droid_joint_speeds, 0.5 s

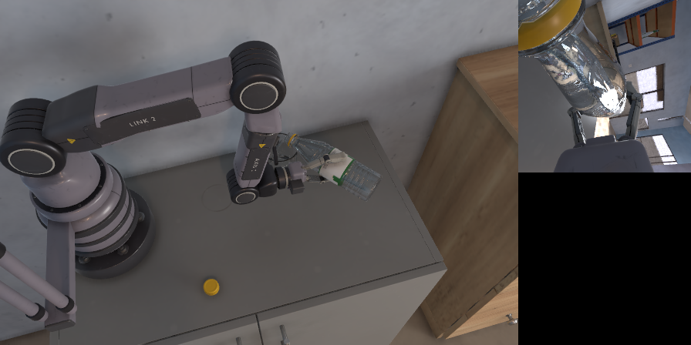R joints 7 74 121 -6 -102 -88, 504 -45 118, 100 -2 -6, 6 -6 100, 59. Camera 261 -516 853, 10 56 -82, 97 -25 -6

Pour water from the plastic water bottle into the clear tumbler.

[0.00, 0.00, 0.00, 0.00, -0.02, -0.02, 0.40]
